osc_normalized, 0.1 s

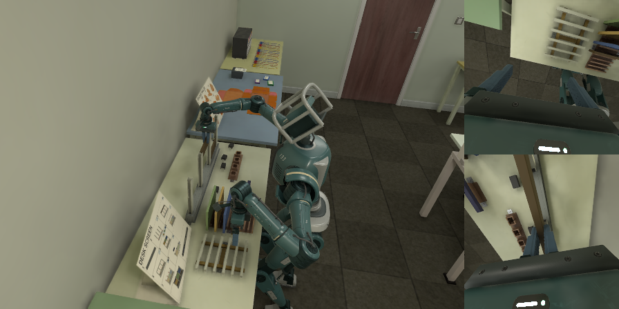R 554 -283 281, 0 0 -100, 100 0 0, 11. L 269 420 353, 0 0 -100, 0 -100 0, 110. Base. Camera 203 1287 1342, 10 -81 -58, -99 -16 5

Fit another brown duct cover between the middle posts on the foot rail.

[0.000, 0.001, -0.124, 0.000, 0.000, 0.000, 1.00, 0.000, 0.000, 0.000, 0.000, 0.000, 0.000, -1.00, 0.000, 0.000, 0.000]
